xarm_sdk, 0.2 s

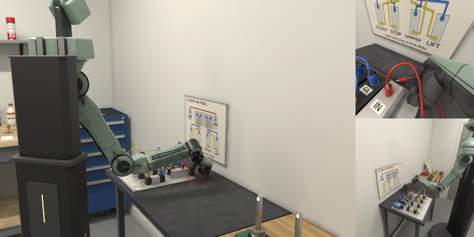R 525 -431 8, 28 34 -90, 79 -61 2, 13, tips 22 34 128, 23 79 131, 8 52 90, -13 48 79. Base. Camera -1187 -768 651, 95 24 -19, 25 -97 0
arm.set_servo_cartesian([525.4, -431.1, 8.4, 178.7, -26.0, 53.0])
arm.set_gripper_position(93)
arm.move_thumb(22.5, 33.9, 128.5)
arm.move_index(23.1, 78.8, 130.7)
arm.move_middle(8.2, 52.4, 89.8)
arm.move_ring(-13.5, 48.1, 79.4)
base.move(0.0, 0.0, 0.0)

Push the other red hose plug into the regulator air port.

arm.set_servo_cartesian([538.6, -427.3, 9.4, 178.2, -23.8, 68.3])
arm.set_gripper_position(95)
arm.move_thumb(22.2, 33.2, 128.5)
arm.move_index(23.4, 79.3, 130.5)
arm.move_middle(8.2, 52.7, 89.1)
arm.move_ring(-13.5, 48.1, 78.7)
base.move(0.1, 0.0, 0.0)
